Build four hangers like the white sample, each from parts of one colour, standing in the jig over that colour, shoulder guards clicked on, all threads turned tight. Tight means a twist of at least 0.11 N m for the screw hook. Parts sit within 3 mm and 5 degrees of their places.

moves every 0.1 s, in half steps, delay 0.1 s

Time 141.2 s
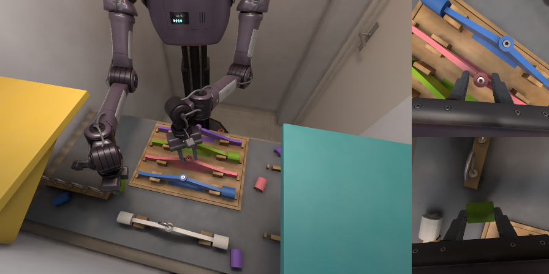C557 R423664309476597496481500598047e423619397 L486656328509595470405500469038e537626411

R549474584500440500500 L524474499502478508500
R551478588502438500500e533540581 L540484493502462512500
R553484590502438500500e537534583 L557494486501448516500
R555490592500436502500e543526586 L571504481503436518500
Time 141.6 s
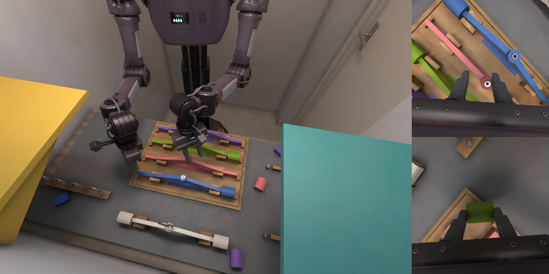C557 R433659327481597485440500580047e429630416 L493651327509596474414494449038e536627412

R553494590500436502500e543516586 L579508479503428518514
R549496586502440500500 L581508481503426518500
R545500580502446498500 L581508481503426518500
R538506565502454498500 L581508481505426516500
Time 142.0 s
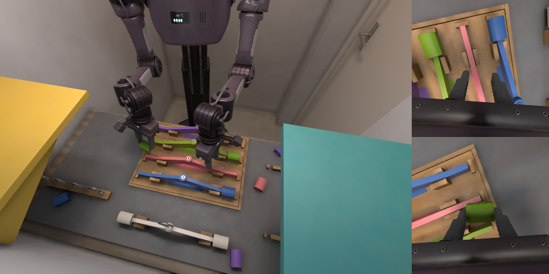C557 R444658347489597478410500544047e438634436 L510653322507598481456486411038e539627412

R528510549502464500500 L581508481505424514500
R517518531500478500500 L579512479506424512500
R509520516500490498500 L579516479506426512500
R504514508 L579516481506426510500
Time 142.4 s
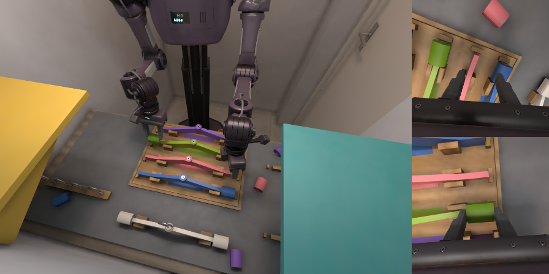C557 R449661356494597476402500522047e442634447 L528656317504599489514489402052e542626409

L581514483506424508500
L579514485506426506500
L573514487506432506500
L560518488506442504500
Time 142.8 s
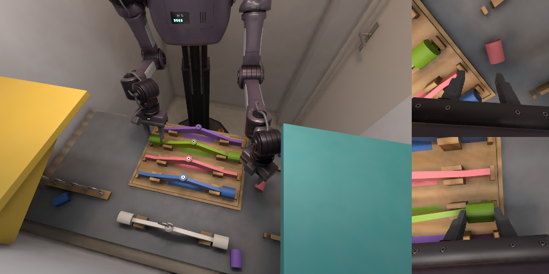C557 R450662356495597477402500522047e441634449 L548660312501600497571497430052e547622403

L546520492506456502500
L528522495502472500500
L514520499500486500500
L504512502500494500500
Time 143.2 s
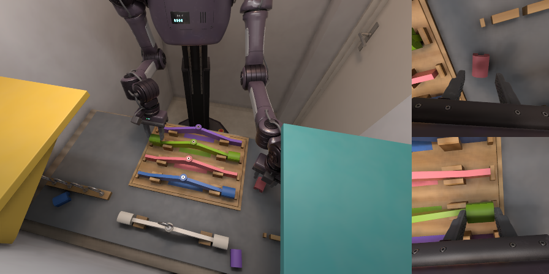C557 R450662356495597477402500522047e441634449 L555665310500600500585500448052e548620400

L500502504
hold
hold
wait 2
R498500500 L498498502
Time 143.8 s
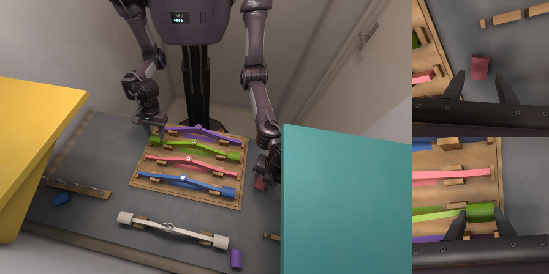C557 R450662356495597477402500522047e441634449 L555666311499600500586500449052e548620400

R496500500 L496498502
hold
hold
hold
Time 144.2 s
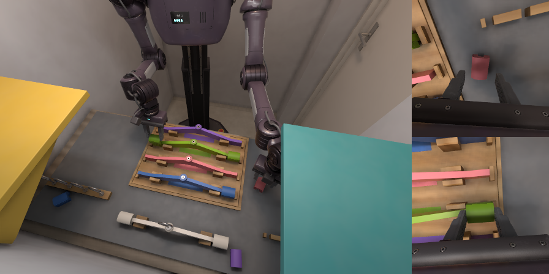C557 R449662356495597477402500522047e441634448 L555666310500600500586500449052e548620400

R502504502500498500500 L500506504
R502508504 L500514506
R500512504 L500528506502500498500
R500514502 L500538504
R500516502 L498538502
